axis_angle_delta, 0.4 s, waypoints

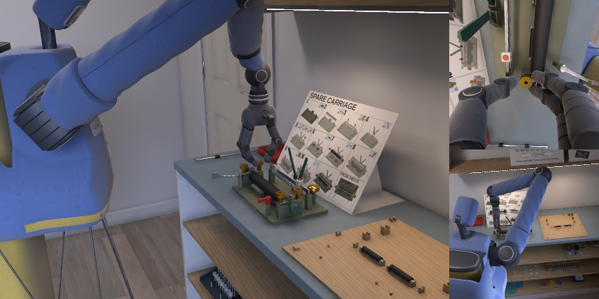R 638 -7 98, 0 1 -100, -98 -19 0, 24, tips 0 -24 177, 15 22 178, -15 23 178. Base. Camera 323 -1454 597, 13 94 -30, 99 -15 -5

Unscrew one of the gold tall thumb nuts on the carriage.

position: 0.0 -0.2 0.0; rotation: 0.01 0.01 -1.00 47.0; thumb: 0.0 0.0 0.0; index: 0.0 0.0 0.0; middle: 0.0 -0.1 0.0
base: 0.0 0.0 0.0
